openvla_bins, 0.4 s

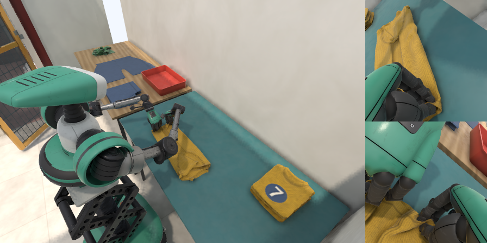R -88 17 1347, 2 75 66, -53 -55 64, 0, tips 14 45 122, 22 54 125, 5 55 125, -12 49 122, -28 51 109. L -191 55 1301, 2 75 67, -55 -55 63, 0, tips 15 -40 125, 21 -54 126, 5 -49 124, -13 -47 121, -28 -49 110. Base. Camera 1717, -2 -75 -66

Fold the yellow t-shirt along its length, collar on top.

128 125 125 128 127 127 0 128 128 128 128 127 128 128 128 128 128 128 128 128 128 128 128 125 125 128 128 128 1 128 128 128 128 128 128 128 128 128 128 128 128 128 128 128 128 128 128
